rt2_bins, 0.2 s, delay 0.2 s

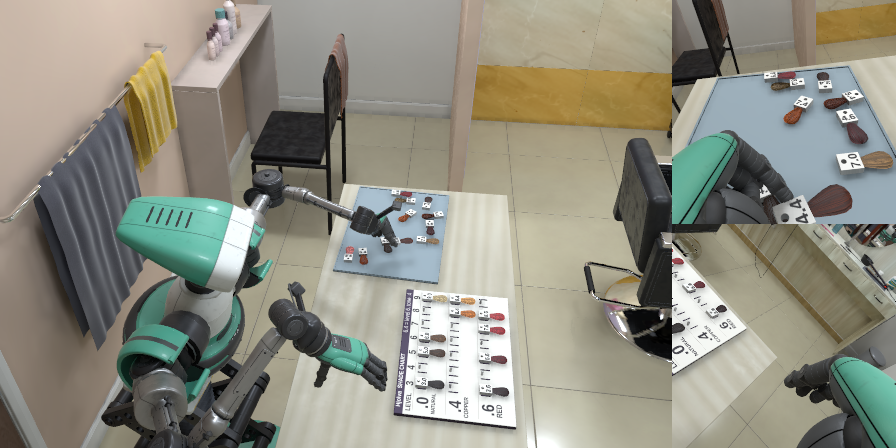R 501 -206 1171, 1 1 -100, 92 38 1, 96, tips 15 -12 123, 21 106 124, 4 106 125, -13 107 122, -28 104 102. L 427 557 911, 46 18 -87, 36 -93 0, 13, tips 16 -26 124, 16 -62 125, 7 -45 63, -10 -43 56, -22 -41 51. Base. Camera 735 -1010 2191, -24 76 -61, 96 28 -2

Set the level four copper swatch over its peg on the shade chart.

0 128 128 128 128 128 128 0 128 128 128 128 128 128 128 128 128 128 128 128 128 128 128 147 97 128 127 129 122 255 128 128 128 128 128 128 128 129 128 128 128 129 128 128 129 128 128 128
